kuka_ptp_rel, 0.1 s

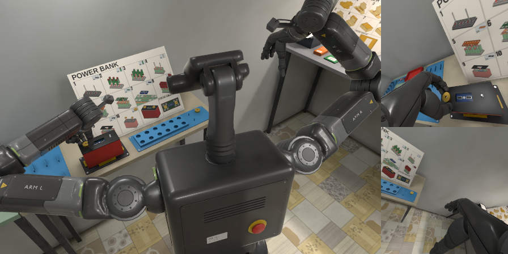R joints 137 68 -69 116 -79 110 -130, 359 -298 339, 0 0 -100, 100 0 0, 96, tips 15 -12 123, 21 106 124, 4 106 125, -13 107 122, -28 104 102. L joints 136 77 -116 133 66 -96 95, 410 364 107, 0 -1 -100, -73 -69 1, 28, tips 15 -25 124, 23 -68 125, 6 -68 125, -10 -40 66, -22 -39 59. Torso joints 187. Base. Camera -308 160 761, 71 -18 -67, -27 -96 -2

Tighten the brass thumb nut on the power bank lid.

L: PTP_REL {A1 -0.42, A2 -3.18, A3 -0.41, A4 -2.28, A5 3.34, A6 -3.19, A7 8.43}
L: GRIP(27.9)
